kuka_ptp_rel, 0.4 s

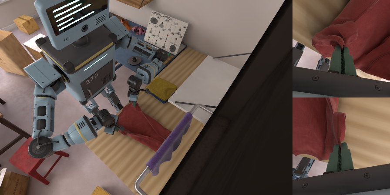R joints 81 47 -86 124 -109 79 -128, 357 -150 895, 0 16 -99, 41 -90 -15, 4. L joints 73 32 -79 126 -118 89 -62, 322 64 897, 1 -17 -98, 49 -86 16, 3. Torso joints 482. Base. Camera 813 -345 1854, -39 43 -81, 77 63 -4

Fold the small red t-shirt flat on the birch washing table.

R: PTP_REL {A1 -0.41, A2 2.05, A3 0.90, A4 1.59, A5 0.60, A6 -1.04, A7 1.18}
R: GRIP(0.5)
L: PTP_REL {A1 0.59, A2 2.26, A3 0.34, A4 1.37, A5 1.23, A6 -1.40, A7 -5.33}
L: GRIP(0.5)
